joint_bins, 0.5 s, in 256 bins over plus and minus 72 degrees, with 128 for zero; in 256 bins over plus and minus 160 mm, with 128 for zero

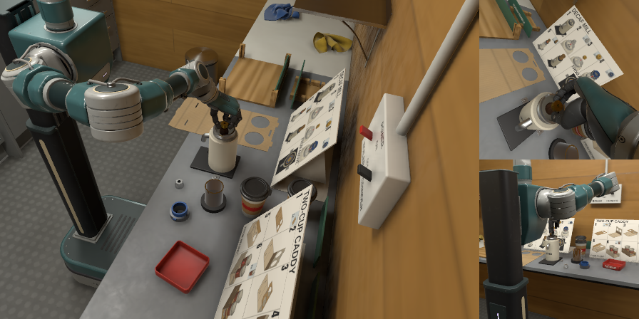R joints 108 25 -111 115 -116 55 -108, 487 76 190, -1 0 -100, 86 51 -1, 21, tips 13 29 124, 24 65 126, 5 64 126, -10 43 56, -22 42 51. Torso joints 691. Base. Camera 690 -745 912, -12 68 -72, 96 25 8

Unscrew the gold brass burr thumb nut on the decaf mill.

126 97 133 108 150 192 220 97 129 122 128 127 134 128 128 135 128 128 125 133 128 127 132 128 128 128 128
